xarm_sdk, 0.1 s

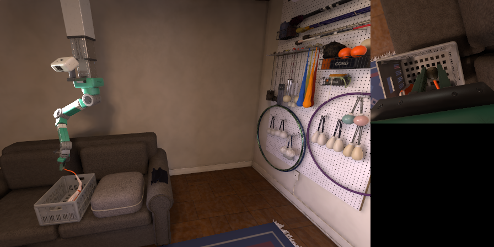R 218 -249 784, 5 -33 -94, -99 -17 1, 26. Base. Camera 1502 915 1552, -96 -5 -27, -4 100 -2
arm.set_servo_cartesian([218.4, -248.5, 784.4, 179.6, -19.6, -80.2])
arm.set_gripper_position(199)
base.move(0.0, 0.0, 0.0)

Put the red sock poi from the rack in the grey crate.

arm.set_servo_cartesian([190.1, -273.8, 742.5, 180.1, -18.7, -80.4])
arm.set_gripper_position(0)
